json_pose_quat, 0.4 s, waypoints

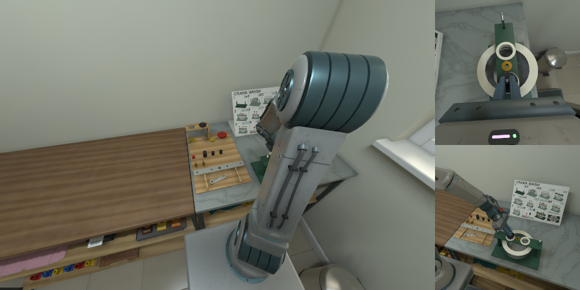R 371 -287 171, -2 -57 -82, -100 3 0, 9. Base. Head -14 46. Camera 2 130 697, 68 -17 -72, -25 -97 0
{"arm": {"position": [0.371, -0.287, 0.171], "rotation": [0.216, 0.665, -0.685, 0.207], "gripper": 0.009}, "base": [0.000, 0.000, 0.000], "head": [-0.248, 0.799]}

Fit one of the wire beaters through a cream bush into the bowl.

{"arm": {"position": [0.370, -0.287, 0.169], "rotation": [0.214, 0.665, -0.685, 0.206], "gripper": 0.000}}
